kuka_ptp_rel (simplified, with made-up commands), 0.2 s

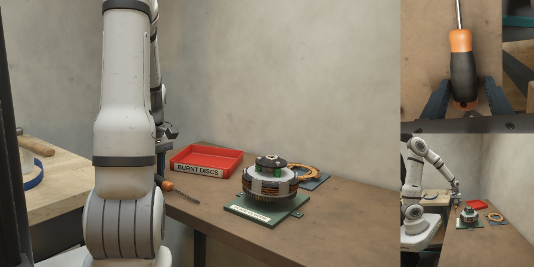R joints -53 11 128 0 42 133, 293 306 22, -1 0 -100, -99 -15 1, 45. Torso joints 392. Camera -158 -445 384, 61 75 -26, 78 -63 2

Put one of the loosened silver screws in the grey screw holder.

GRIP(47.9)
